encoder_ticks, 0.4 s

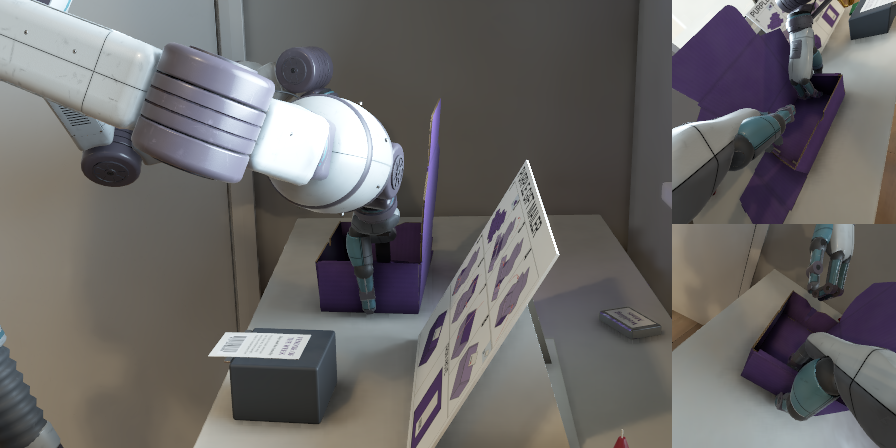R joints 87 22 -103 93 78 -41 -12, 591 129 22, -1 -9 -100, 11 99 -9, 5, tips 21 44 153, 30 69 152, 6 70 153. L joints 15 41 3 120 51 -85 -18, 535 372 112, -6 15 -99, -80 58 14, 0, tips 83 -118 98, 34 -101 130, 6 -105 137. Torso joints 534. Base. Camera 671 -1273 543, -9 96 -27, 100 8 -4
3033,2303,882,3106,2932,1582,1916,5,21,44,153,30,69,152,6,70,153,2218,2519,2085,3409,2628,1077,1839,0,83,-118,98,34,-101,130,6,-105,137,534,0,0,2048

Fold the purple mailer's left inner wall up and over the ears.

3030,2300,876,3098,2927,1581,1912,0,23,55,150,30,68,152,6,68,152,2211,2470,2133,3404,2481,1047,2057,0,83,-118,98,34,-101,129,7,-105,138,532,0,0,2048
